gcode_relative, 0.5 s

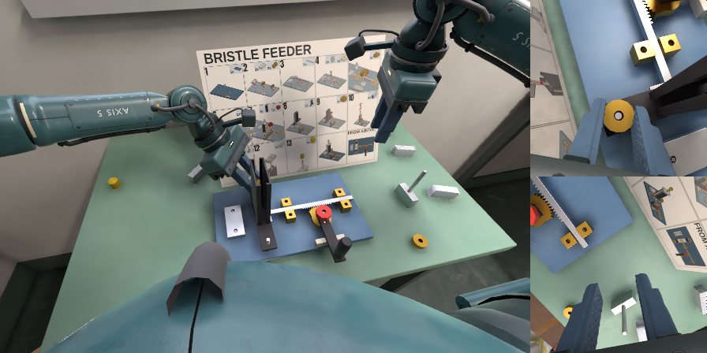R 400 -301 981, 0 0 -100, 94 -34 0, 32. L 424 -58 857, -27 -50 -82, -88 48 0, 25. Base. Head -12 50. Camera 105 -16 1257, 63 -13 -77, -21 -98 0

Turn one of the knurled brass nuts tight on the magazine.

T2 G91 G1 X0.3 Y-0.3 Z0.0 A0.1 B-0.1 C-10.2 S0.1
